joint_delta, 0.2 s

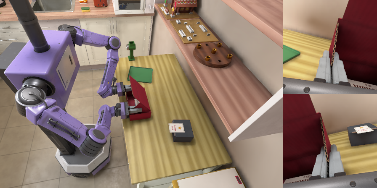R joints 67 28 57 106 -72 106 91, 514 -53 109, 99 15 0, 15 -99 -4, 7. L joints 69 26 52 111 -85 149 68, 475 131 109, 97 24 -1, 24 -97 5, 7. Torso joints 824. Base. Camera 473 -637 954, 5 64 -77, 100 -1 6

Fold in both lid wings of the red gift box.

R497500498499496501506498 L495500501497498498503498 B500500500
